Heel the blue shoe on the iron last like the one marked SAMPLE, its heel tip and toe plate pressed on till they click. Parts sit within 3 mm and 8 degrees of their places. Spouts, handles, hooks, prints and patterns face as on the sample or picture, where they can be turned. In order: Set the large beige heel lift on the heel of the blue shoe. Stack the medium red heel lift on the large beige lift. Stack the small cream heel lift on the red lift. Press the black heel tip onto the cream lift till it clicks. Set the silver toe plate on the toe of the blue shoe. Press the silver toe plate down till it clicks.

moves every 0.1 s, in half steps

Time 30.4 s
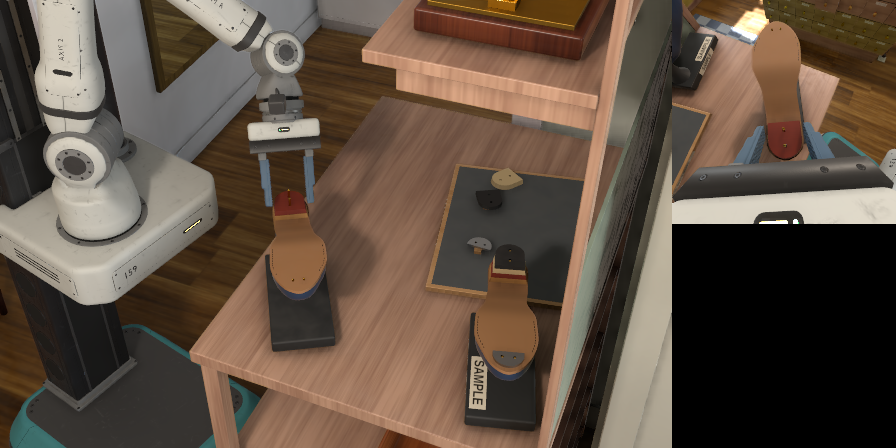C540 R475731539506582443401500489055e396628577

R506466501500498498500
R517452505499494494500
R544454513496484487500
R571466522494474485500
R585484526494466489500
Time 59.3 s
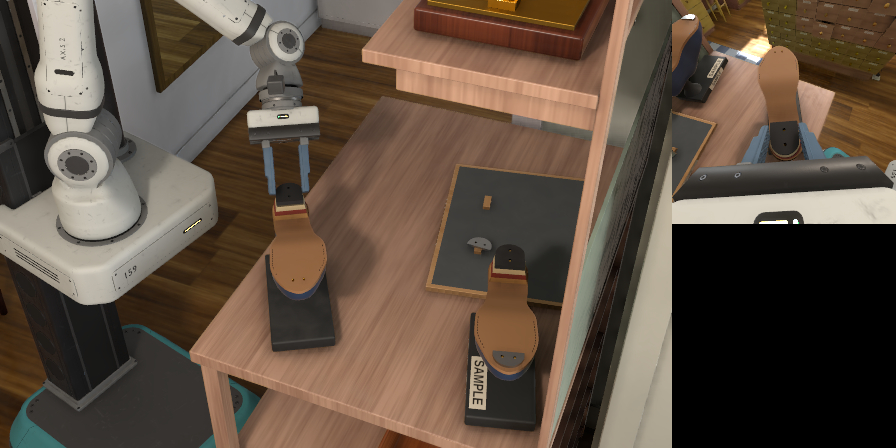C540 R475726539507572431401499489041e396628578

R500506500
R500510502
R500514502504500503500
R500520502
R500526502506502503500
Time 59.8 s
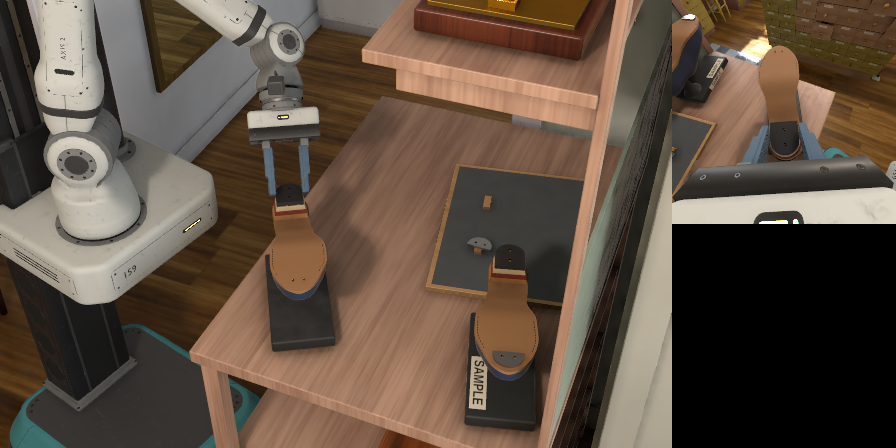C540 R475726539507572431401500489041e397628578

hold
hold
hold
R500510502504500501500
R500500500500500500500
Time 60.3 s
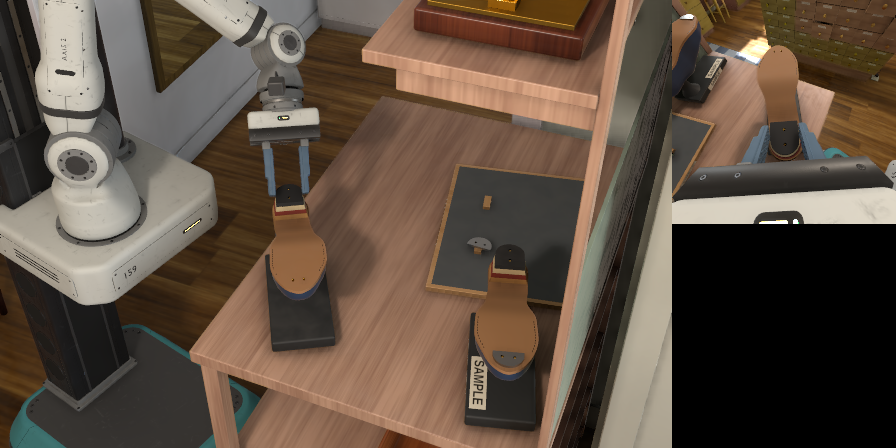C540 R475726539507571430401499490041e397628578

R500498500
hold
hold
R500498500500500500514
hold
hold
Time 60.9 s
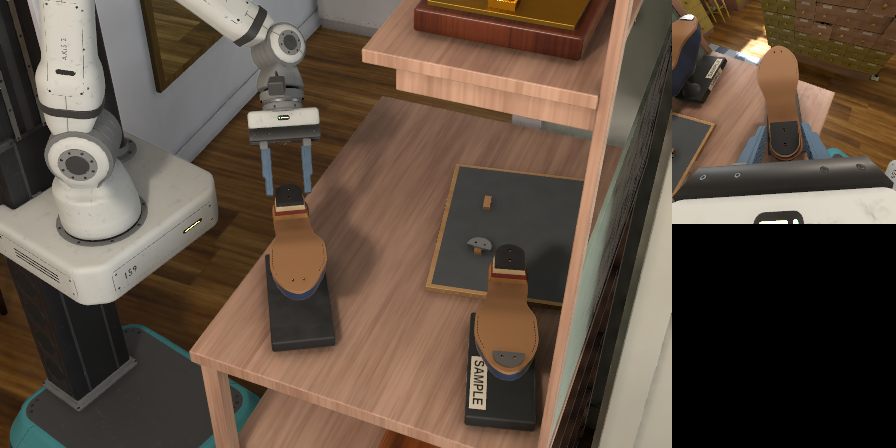C540 R475726539507571430401499490053e396628578

R500500500
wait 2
R500498500
R500492500
R502478500500500498500
R508460501499498496500
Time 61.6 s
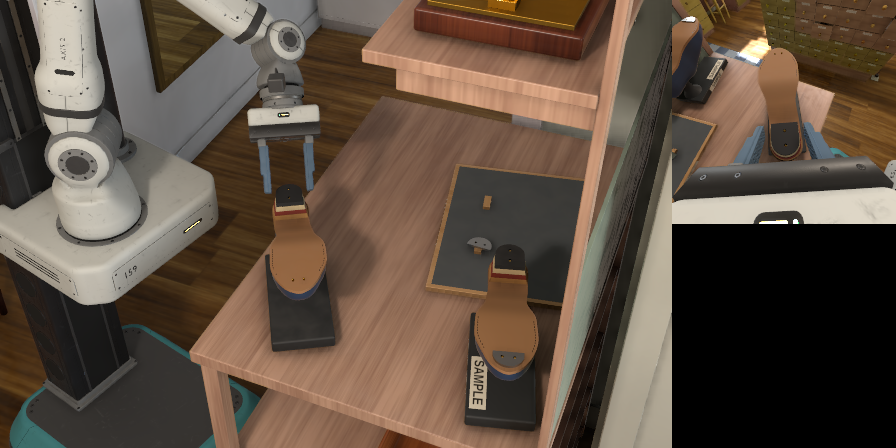C540 R475725539507571430401499490055e395628578

R532458501499492494500
R570472504499484492500
R598494506499476492500
R606514508499468496500
R602524507498466500482
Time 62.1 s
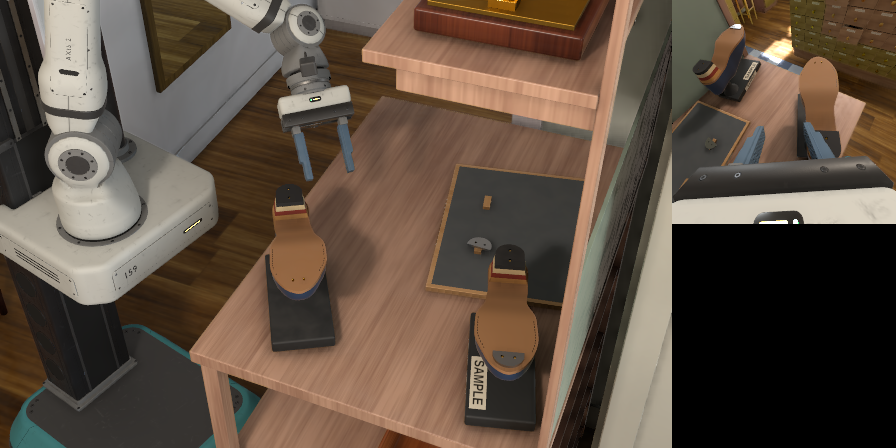C540 R494719541523570433404505473055e401628578

R598530506498464500500
R596534508498462500500
R590534509498462500500
R590534509498462500500
R590534509498462500500
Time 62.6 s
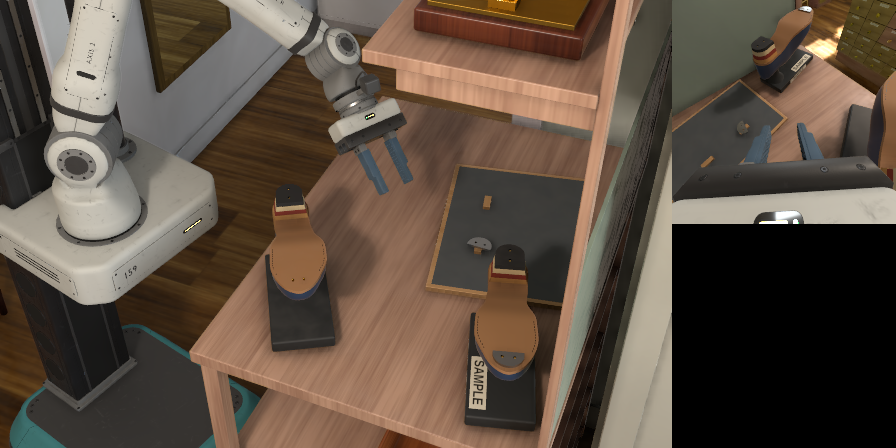C540 R517726543542569441417504445037e418633578

R590536509500462500500
R591538511500462500500
R591544511498464500500
R591552511498464502500
R584560510499468504500
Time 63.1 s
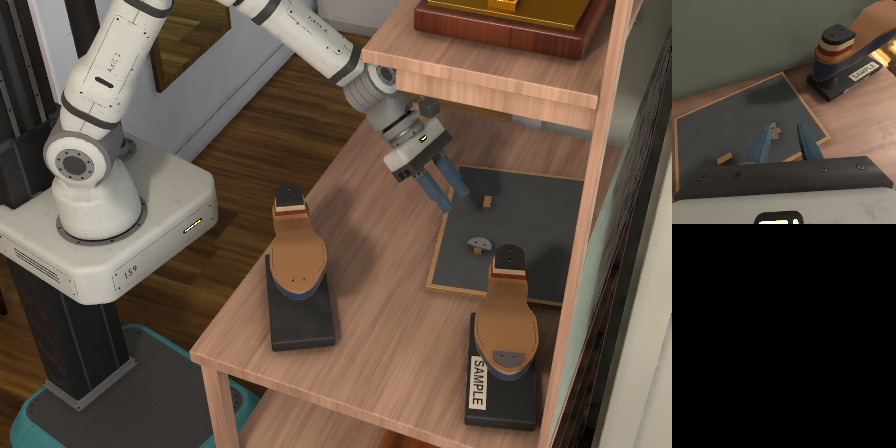C540 R544739546560569459443502418037e436641575

R570570508501474504500
R548568506501480504500
R522558504501488504500
R504540501502494502500
R500524502
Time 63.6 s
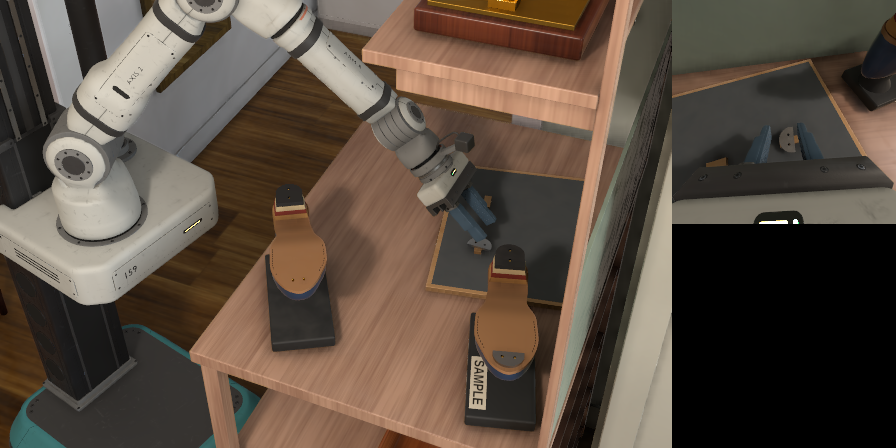C540 R555754548563572470456501410037e449651572

R500512500
hold
hold
hold
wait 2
R498502500
